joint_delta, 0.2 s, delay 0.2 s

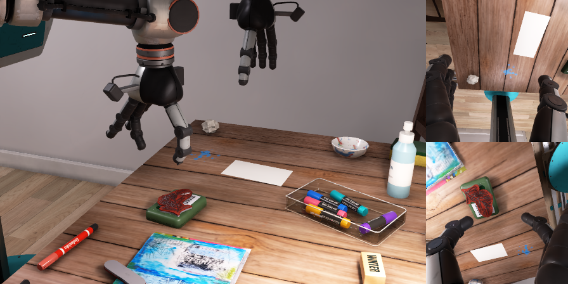R joints 99 36 -105 87 -83 80 71, 575 -183 858, 0 0 -100, -93 36 0, 74, tips 0 -46 143, 23 100 131, 0 45 145, -23 102 129. L joints 89 18 -76 60 -98 102 -49, 657 110 937, 0 0 -100, 0 -100 0, 126, tips 0 76 145, 23 -74 147, 0 -74 147, -23 -74 147. Torso joints 585. Camera 933 -915 1193, -31 88 -37, 94 34 1

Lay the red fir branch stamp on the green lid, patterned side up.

R520515508536511520520506t500497502i500503497m500503502r500500500 L500500500499500500500500
